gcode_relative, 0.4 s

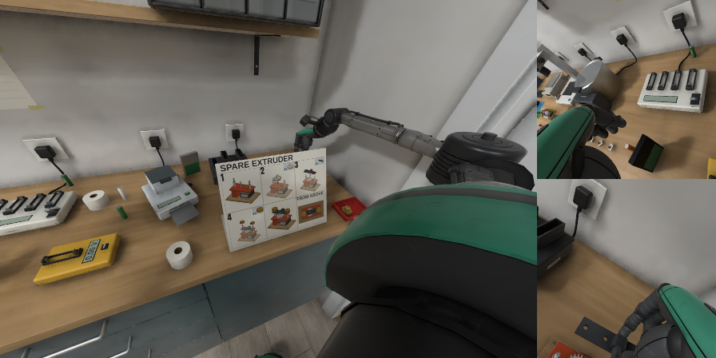R 496 -605 118, 6 12 -99, 94 -33 2, 4, tips 15 32 124, 16 58 125, 6 44 65, -10 41 58, -21 41 52. L 604 221 230, 0 0 -100, -90 -43 0, 96, tips 15 12 123, 21 -106 124, 4 -106 125, -13 -107 122, -28 -104 102. Base. Head -42 33. Camera 110 -60 476, 57 -56 -60, -67 -74 7

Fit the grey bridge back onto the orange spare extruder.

T1 G91 G1 X-25.4 Y18.4 Z-5.2 A0.0 B0.0 C0.0 S0.0
T1 M100 (middle) 0.0 0.6 -1.4
T1 M100 (ring) 0.2 1.4 -0.9
T1 M100 (little) -0.3 1.0 -0.6
